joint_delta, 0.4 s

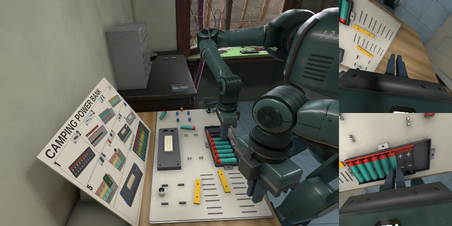R joints 88 18 -109 114 -100 73 99, 330 -23 42, 0 0 -100, -2 -100 0, 6. L joints 102 72 -105 125 -89 85 -110, 360 297 138, -1 0 -100, -31 95 0, 6. Torso joints 342. Base. Camera 530 539 499, 0 -86 -52, -100 3 -5

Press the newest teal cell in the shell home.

R484495490488484490498502 L500499500497501500498502
